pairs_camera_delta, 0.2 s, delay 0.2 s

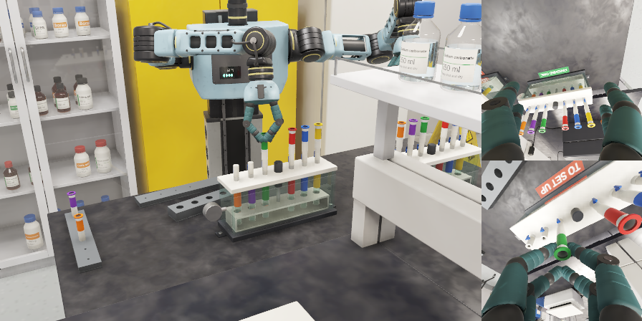R 55 -55 1123, 5 99 12, 100 -4 -9, 8, tips 18 -12 130, 19 13 131, -19 5 128, -19 -5 128. L 499 -231 1396, 7 99 13, 98 -9 16, 112, tips 19 66 131, 19 -66 131, -19 -66 131, -19 66 131. Base. Camera 615, -3 -93 -38

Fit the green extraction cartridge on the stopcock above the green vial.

R: position x=+0 y=+0 z=+0 rotation rx=-0.2 ry=+0.0 rz=+0.1 grip=+7 thumb thumb_x=+0 thumb_y=-5 thumb_z=+0 index index_x=+0 index_y=+5 index_z=+0 middle middle_x=+0 middle_y=+5 middle_z=+0 ring ring_x=+0 ring_y=-5 ring_z=+0 | L: position x=+0 y=+0 z=+0 rotation rx=+0.0 ry=+0.0 rz=+0.0 | base forward=+0 left=+0 turn_left=+0.0
